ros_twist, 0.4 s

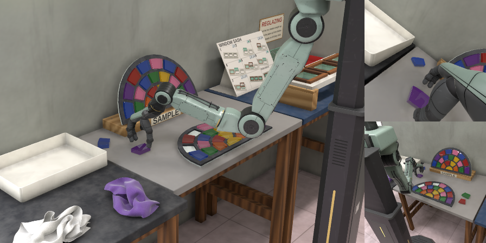R 662 170 47, 0 0 -100, 98 -21 0, 72, tips 20 11 148, 31 101 150, 8 102 150, -13 48 80. Base. Camera -467 1706 927, 48 -79 -39, -85 -52 1

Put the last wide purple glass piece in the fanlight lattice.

twist: {linear: {x: -0.001, y: 0.000, z: -0.054}, angular: {x: 0.00, y: 0.00, z: 0.00}}
gripper: {position: 0.040}
thumb: {thumb_x: 0.000, thumb_y: 0.031, thumb_z: 0.000}
index: {index_x: 0.000, index_y: -0.035, index_z: 0.000}
middle: {middle_x: 0.000, middle_y: -0.034, middle_z: 0.000}
ring: {ring_x: 0.000, ring_y: 0.000, ring_z: 0.000}
cmd_vel: {linear: {x: 0.000, y: 0.000}, angular: {z: 0.000}}
